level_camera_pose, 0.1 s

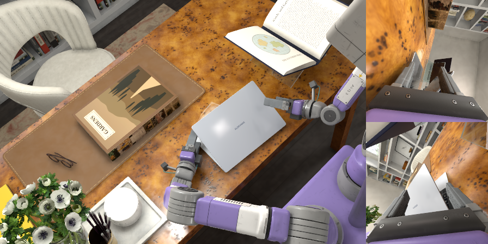R 107 1363 920, -86 20 48, 45 74 50, 94. L -193 1407 812, 24 16 96, 3 -99 16, 61. Camera 1458, -14 84 53, 99 17 0
R527841480414520548545574550094 L452852453524516596503401516061

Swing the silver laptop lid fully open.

R526834479410522538542566562094 L452854453525516596501401516094
